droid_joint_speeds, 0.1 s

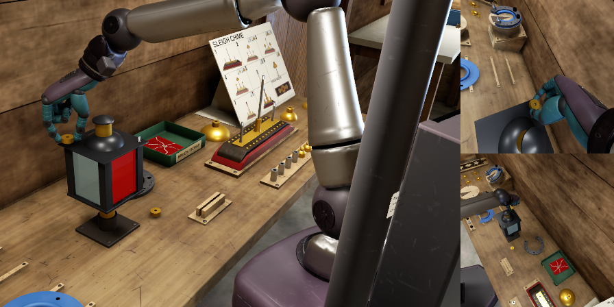R joints 7 28 37 87 9 41 -43, 545 265 232, -1 0 -100, 49 87 0, 10, tips 13 29 125, 17 62 125, 7 45 70, -10 42 61, -21 40 56. Torso joints 646. Camera -295 596 665, 65 -60 -46, -64 -76 8

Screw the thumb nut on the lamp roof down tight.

[0.00, 0.00, 0.00, 0.00, 0.00, 0.00, 0.00, 1.00, -0.017, -0.121, 0.031, -0.017, 0.118, 0.030, 0.000, 0.000, 0.000, 0.000, 0.000, 0.000, 0.000, 0.000, 0.000, 0.000]
